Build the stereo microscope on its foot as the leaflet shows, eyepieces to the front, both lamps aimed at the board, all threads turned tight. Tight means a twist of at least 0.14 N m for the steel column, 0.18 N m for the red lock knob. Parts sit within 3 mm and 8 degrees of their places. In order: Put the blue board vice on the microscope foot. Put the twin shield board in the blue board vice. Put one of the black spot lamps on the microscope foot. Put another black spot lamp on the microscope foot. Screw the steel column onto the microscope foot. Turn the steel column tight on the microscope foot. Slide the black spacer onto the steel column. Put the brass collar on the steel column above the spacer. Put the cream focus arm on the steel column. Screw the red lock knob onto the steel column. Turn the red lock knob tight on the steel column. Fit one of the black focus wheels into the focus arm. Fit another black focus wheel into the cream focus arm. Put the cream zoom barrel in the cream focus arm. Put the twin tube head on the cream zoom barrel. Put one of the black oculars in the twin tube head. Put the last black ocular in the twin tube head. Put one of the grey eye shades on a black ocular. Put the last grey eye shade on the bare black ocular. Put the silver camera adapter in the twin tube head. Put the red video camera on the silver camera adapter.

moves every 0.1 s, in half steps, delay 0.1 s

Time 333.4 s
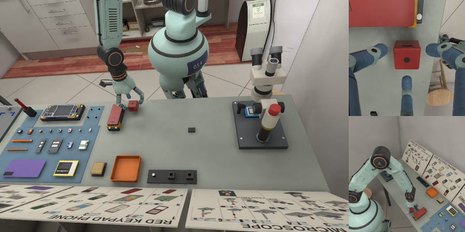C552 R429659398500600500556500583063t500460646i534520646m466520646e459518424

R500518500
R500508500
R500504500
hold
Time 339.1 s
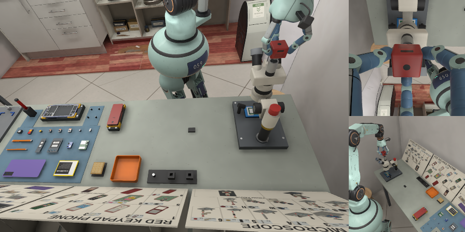C552 R562589372500600500416500554042t500469646i526516646m477513646e516503444

R500510498
R498510500
R498510502
R500508502
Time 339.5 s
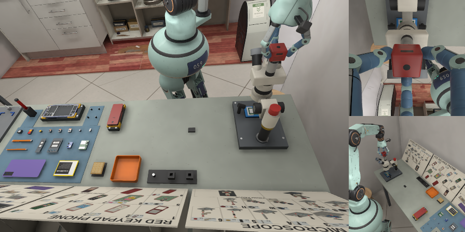C552 R561591372500600500416500554042t500469646i526516646m477513646e517503443

R502506500
hold
hold
hold
R500506500
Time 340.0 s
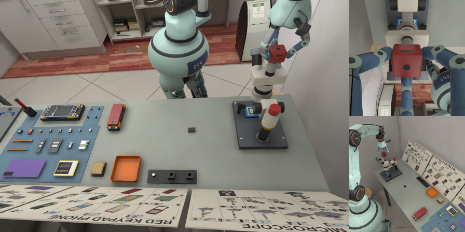C552 R562592372500600500416500554042t500469646i526516646m477513646e517503442

R500510500498500500500
R500510500
R502506500
hold
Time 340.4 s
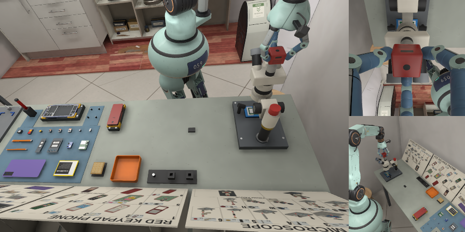C552 R562594372500600499416500554042t500469646i526516646m477513646e517503442

hold
R500502500t500506498i492494497m506497498
Rt500502499i497498499m502499499
Rt500499500i501501500m499501500
Rt500497500i503502500m497502500
Rt500495500i504502500m496502500
Rt500491500i508504500m490506500
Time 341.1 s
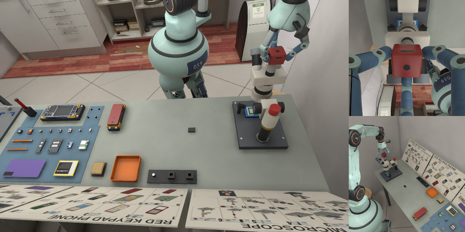C552 R562594372500600499416500554046t500467646i528517646m476514646e517503442

Rt500494500i506503500
hold
Ri501500500m497502500
Rm499501501
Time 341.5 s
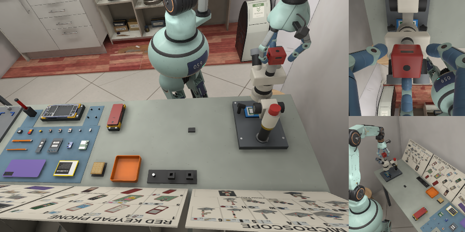C552 R562595372500600499416500554063t500460646i535520646m466519646e517503442

hold
hold
R500474500t500504500i496498500m504498500
R500450502500498500500
R500452508494484502500t500504501i496498500m504498500
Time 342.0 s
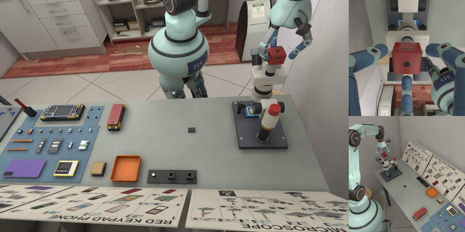C552 R562591372500600499416501554060t500462646i533519646m467519647e517503443

R504468516490468502500t500505499i492495498m508495498
R506480524486454504500t500501500i499499500m501499500
R506488528480442506500
R508492530478436508500
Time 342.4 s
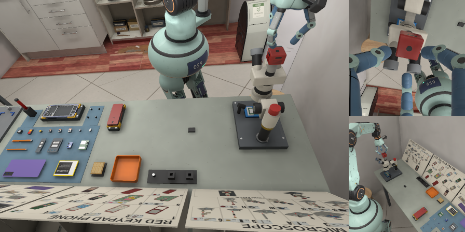C552 R563584376499600490404502528050t500466646i528516646m472516646e514500449

R508496530480436512500
R508500528480436514500
R508502528480436516500
R506502530478438518500
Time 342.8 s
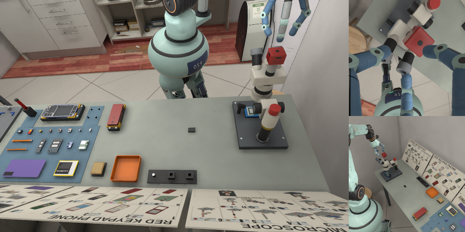C552 R565583382499597474402493480053t500465646i530517646m470517647e510497459

R506504530478440520500
R506506530480440524500
R506510528480442528500
R508512528480442530500
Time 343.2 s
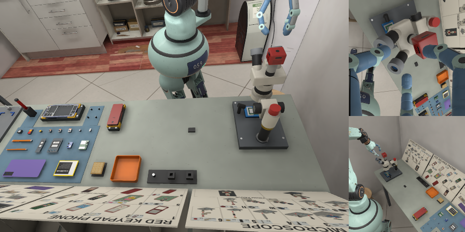C552 R566584388499591458425472441053t500465646i530517646m470517647e505495465

R508514528480442530500
R508516528478444532500
R508518528478448536500
R508522528480448538500
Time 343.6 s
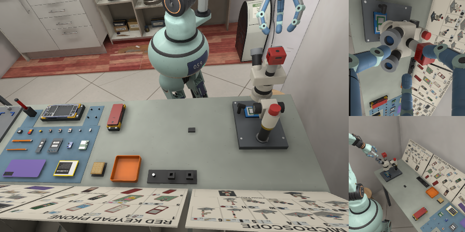C552 R568587394499582444466446423053t500465646i530517646m470517647e503494468

R508526526480450540500
R506530524480454540500
R506532518484462534500
R504530504490476522500
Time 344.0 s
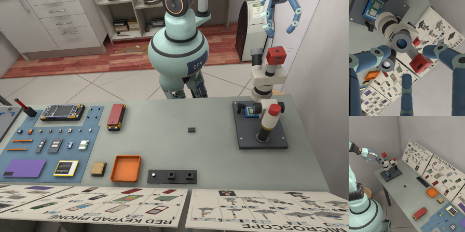C552 R570593399498573432513432428053t500465646i530517646m470517647e506495468

R502526490496490510500
R500516488
hold
hold
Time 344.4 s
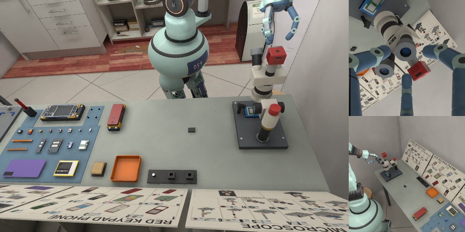C552 R570598397498571429524432431053t500465646i530517646m470517647e510495466

hold
R502508496
R502518492
R500522484
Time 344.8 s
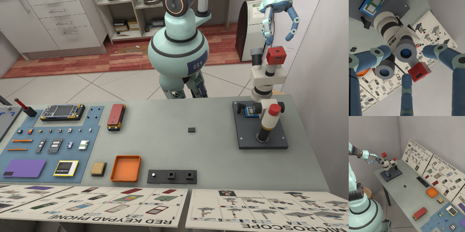C552 R570599397498571429524432431053t500465646i530517646m470517647e511496466

R498524478
R500518480
R500512488
hold
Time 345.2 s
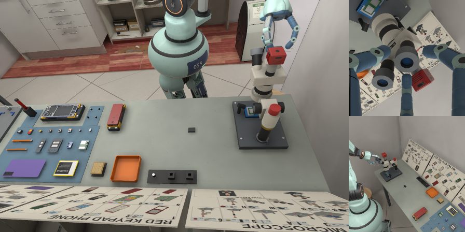C552 R570603393498571429524432431053t500465646i530517646m470517647e515497463

hold
hold
Rt500504500i496498500m504498500
hold
Rt500504500i496498500m504498500
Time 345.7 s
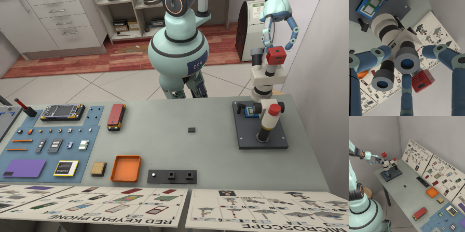C552 R570604393498571429524432431050t500467646i528516646m472516647e515497463

Rt500504500i496498500m504498500
Rt500504500i496498500m504498500
Rt500504500i496498500m504497500
Rt500504500i496498500m504497500
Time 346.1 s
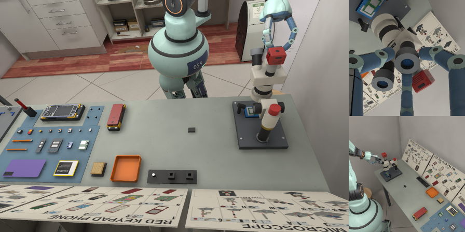C552 R570604393498571429524432431039t500472646i524514646m476514647e515497463

Rt500504500i496498500m504497500
Rt500504500i501500500m500501500
Rt500502499i496498498m504498498
Rt500504498i492495496m509495496
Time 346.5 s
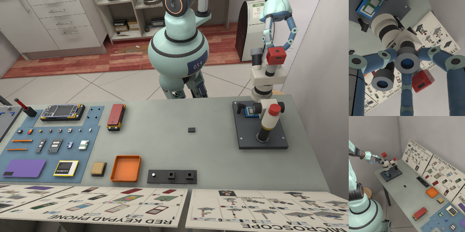C552 R570604393498571429524432431036t500475647i523513647m477513647e515497463

Rt500507497i487493495m513492495
Rm512493495
Ri489494496
Rt500508497m511495495
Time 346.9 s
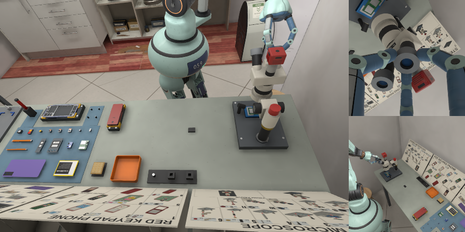C552 R570604393498571429524432431033t500475646i521512646m479511646e515497463

hold
hold
R504500498500506500500
R506500498500510500500
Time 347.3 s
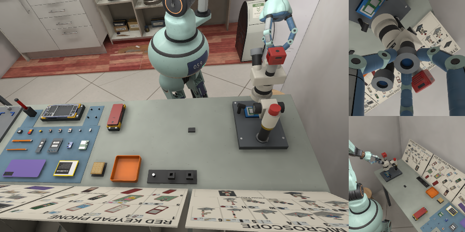C552 R570604393498571429523432431033t500475646i522512646m479511646e515497463

R506500498500510502500
R506500498500508500500
R504500496500508500500
R504502498
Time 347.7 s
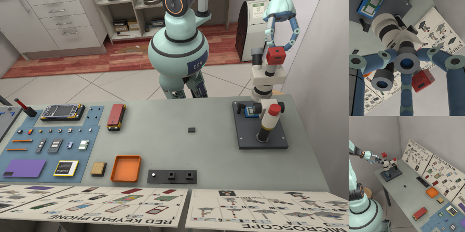C552 R571604392493571430518432429033t500475646i521512646m479511646e518498462

R502502498500502500500
R500500498
hold
R500500500
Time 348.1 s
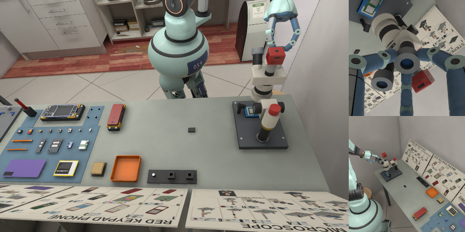C552 R571604392491571430517432429033t500476646i521512646m479511646e520498461

Rt500506498i492496497m508496497
Rt500502499i497499499m503499499
Rt500499500i501500500m499501500
Rt500497500i503501500m498501500
Rt500495500i504502500m496502500
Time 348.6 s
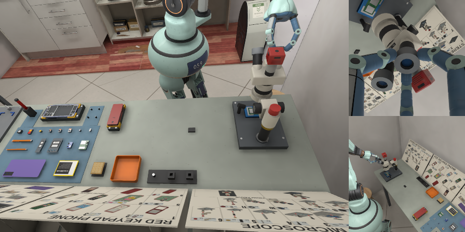C552 R571604392491571430517432429036t500474646i523513646m477512646e519498461

Rt500492500i507504500m493504500
Ri505503500m494504500
Rm497503500
hold
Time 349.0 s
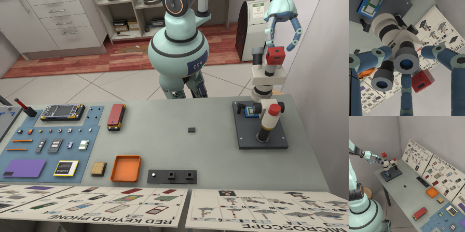C552 R571604392491571430517432429051t500466646i529516646m471516646e519498461

hold
R500482518t500494500i506504500m494503500
R498466534t500486500i513508500m487507500
R488462528
R474462510m493504500
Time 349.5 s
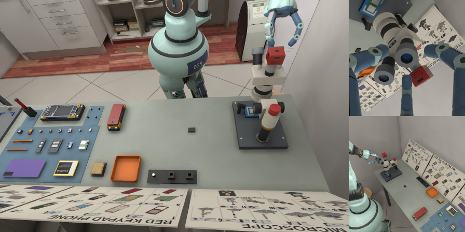C552 R571600396492571430517432429063t500460646i534520647m466520647e516497464

R452456486
R432452469
R420458459
R416468451
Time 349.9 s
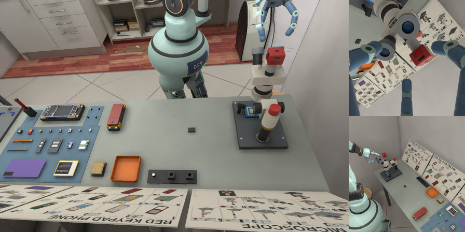C552 R562590394492571430517432429079t500452646i542524646m459523647e503494469

R420484443
R422498437500502502500
R425512435
R425522433
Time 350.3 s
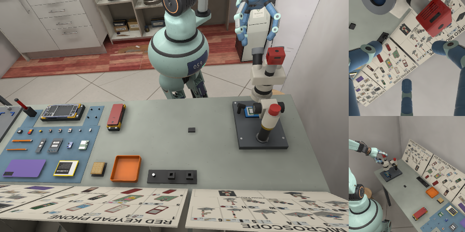C552 R543586382492571430517432429079t500452646i542524646m459524647e495493474

R427526435
R428526439
R442516452
R458508468
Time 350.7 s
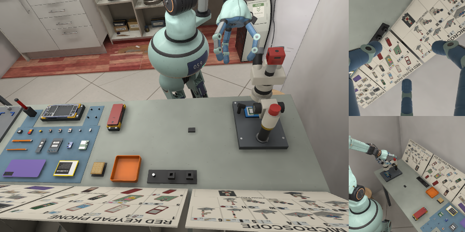C552 R527592368492571430517432428079t500452646i542524646m459524647e498494472

R478502486
R492500496
hold
hold
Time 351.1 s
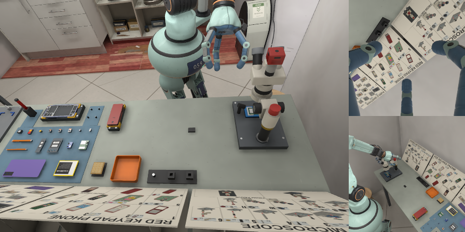C552 R521593364491571430517432429079t500452646i542524646m459524647e499494470

hold
hold
R518480514500496504500t500512500i490494500m510494500
R538462528500492506500
R560462546502488510500t500507500i494496500m506497500
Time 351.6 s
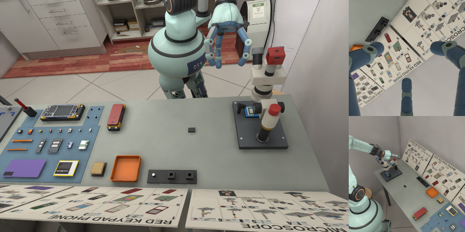C552 R524589366491571430520432429068t500458646i537522647m463521647e499494472

R576472559502484516500t500507499i491495498m509495498
R586484563502482518500t500502500i497498500m503499500
R589494565502480518500t500508498i490494497m511494497
R589506565502480520500t500499501i501500501m500500501
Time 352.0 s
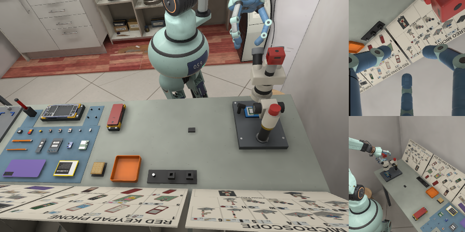C552 R541584378491570430536436432052t500466646i530517646m471517646e495493476

R591514565504478520500i502501501m497501501
R588526563504478518500
R586536561502480518500
R578544553502484516500m499501500
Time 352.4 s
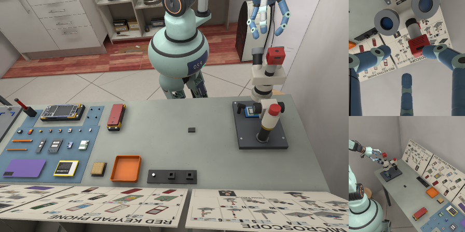C552 R560588392492570429555444438053t500465647i530517646m470517647e500494471

R566548541502486512500
R540542516
R516532496500496502500
R502518492
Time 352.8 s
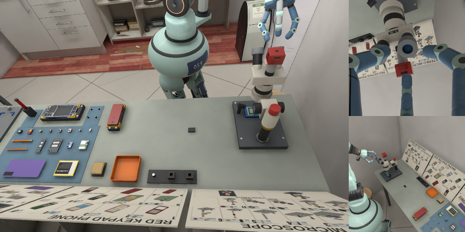C552 R572597399492570429564449442054t500465647i530517646m470517647e513496466

R500506496
hold
hold
R500506492502500500500
R498514484502500502500
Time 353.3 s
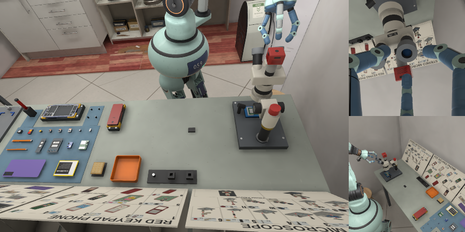C552 R572598398492570429564449443054t500465647i530517646m470517647e515497465

R498520480
R500520478
R500516482
R498512488
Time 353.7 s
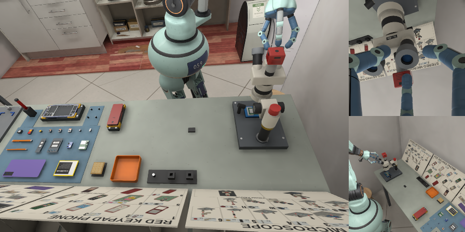C552 R571602394492571430565450442054t500465647i530517646m470518647e518498462

hold
hold
R500500500
hold
Rt500505500i496498500m504497500
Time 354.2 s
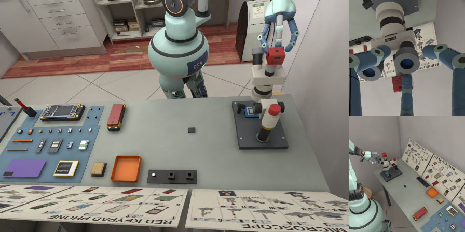C552 R571604392492571430565450442054t500465647i530517646m470518647e519498462

hold
Rt500505500i496498500m504498500
Rt500505500i496498500m504498500
Rt500505500i496498500m504498500
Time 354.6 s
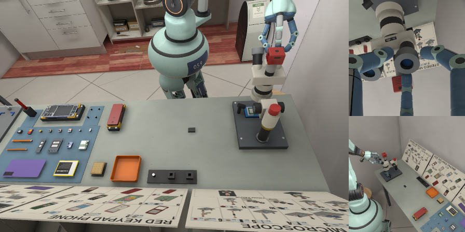C552 R571604392492571430565450442044t500470647i526515646m474515647e519498461

Rt500505500i496498500m504498500
Rt500505500i496498500m504498500
Rt500505500i496498500m504498500
Rt500502499i498499499m503498499
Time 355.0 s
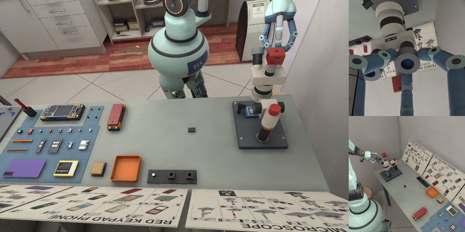C552 R571604392492571430565450442035t500476647i523513647m477513647e519498462

Rt500505498i494496497m507496497
Rt500508496i489494495m511493495
Rt500509496i489494495
Rm511494495
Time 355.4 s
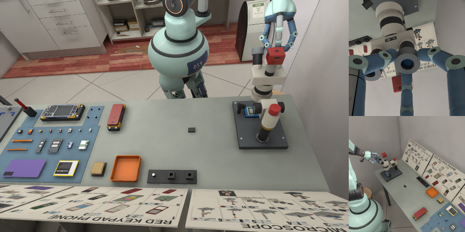C552 R571604392492571430565450442033t500477646i521513646m478512646e519498462

hold
Ri491493496
hold
hold
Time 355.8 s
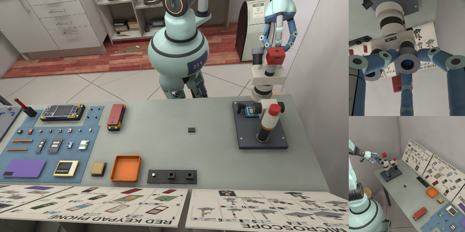C552 R571604392492571430565450442032t500477646i521513646m478512646e519498461

R498500502500496500500
R496500502500492500500
R494500502500492500500
R494500502500492500500
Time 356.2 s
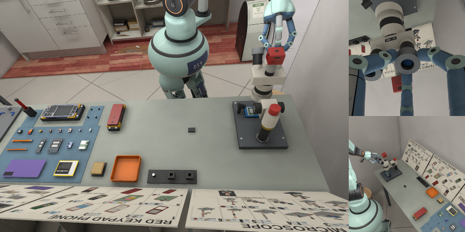C552 R571604392494571430567450445032t500477646i522512646m479512646e518498462

R496500502500494500500
R498500502500496500500
R498500500
hold
